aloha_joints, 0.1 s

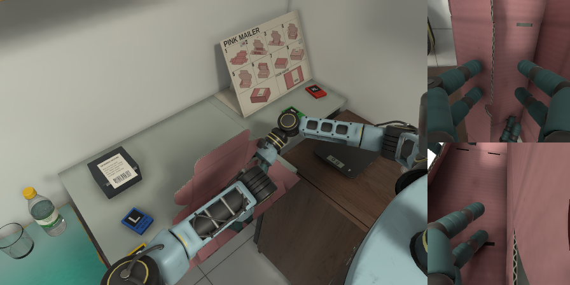R joints 25 53 -39 86 116 -63 -2, 476 -181 883, 11 85 -52, 99 -5 12, 29, tips 19 -23 131, 19 22 131, -19 23 131, -19 -21 131. L joints 74 12 -94 105 52 -88 -88, 413 -42 910, 35 -1 -94, 93 -5 35, 38, tips 19 28 131, 19 -26 131, -19 -28 131, -19 28 131. Torso joints 729. Base. Camera 135 288 1639, 49 -49 -72, -72 -70 -1
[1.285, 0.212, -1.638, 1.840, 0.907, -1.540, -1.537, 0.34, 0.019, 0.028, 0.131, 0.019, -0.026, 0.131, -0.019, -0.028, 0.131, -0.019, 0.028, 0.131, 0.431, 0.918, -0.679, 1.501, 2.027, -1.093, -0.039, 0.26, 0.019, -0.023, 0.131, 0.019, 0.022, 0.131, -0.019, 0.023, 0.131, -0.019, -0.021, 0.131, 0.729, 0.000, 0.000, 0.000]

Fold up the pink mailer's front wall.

[1.298, 0.219, -1.674, 1.970, 0.812, -1.597, -1.420, 0.32, 0.019, 0.028, 0.131, 0.019, -0.024, 0.130, -0.019, -0.023, 0.130, -0.019, 0.028, 0.131, 0.418, 0.902, -0.683, 1.485, 2.016, -1.078, -0.072, 0.12, 0.019, -0.023, 0.131, 0.019, 0.015, 0.128, -0.019, 0.023, 0.131, -0.019, -0.036, 0.134, 0.727, 0.000, 0.000, 0.000]
